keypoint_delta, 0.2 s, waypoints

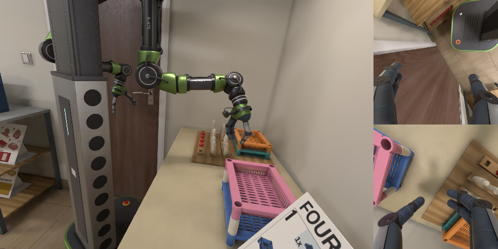R 238 267 686, 4 100 1, -46 1 89, 43, tips 0 -31 145, 12 29 146, -12 30 147. L -384 272 1104, 21 96 20, -68 29 -67, 126, tips 0 75 145, 12 -74 147, -12 -74 147. Base. Camera 437, 2 31 95, 100 -8 0

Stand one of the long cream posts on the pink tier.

R504500568506501502488500501t500500500m500500500 L500500500 B500500500
